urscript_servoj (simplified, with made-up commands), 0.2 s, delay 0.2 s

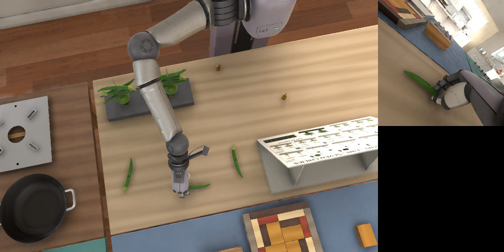R joints 116 68 37 90 -114 -29 57, 557 -375 12, 7 5 -100, 97 -25 6, 7, tips 13 29 104, 20 48 105, 5 49 105, -9 34 53. Torso joints 710. Base. Camera 699 -352 1109, -31 3 -95, 19 98 -3
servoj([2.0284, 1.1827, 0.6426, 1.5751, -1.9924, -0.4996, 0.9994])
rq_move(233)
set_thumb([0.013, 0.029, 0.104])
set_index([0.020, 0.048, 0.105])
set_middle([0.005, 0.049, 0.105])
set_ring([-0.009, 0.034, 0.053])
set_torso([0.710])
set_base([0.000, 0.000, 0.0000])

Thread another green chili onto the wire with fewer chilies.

servoj([2.0923, 1.2359, 0.6335, 1.6176, -1.9753, -0.5433, 0.9463])
rq_move(255)
set_thumb([0.014, 0.043, 0.099])
set_index([0.019, 0.042, 0.102])
set_middle([0.004, 0.042, 0.102])
set_ring([-0.009, 0.034, 0.051])
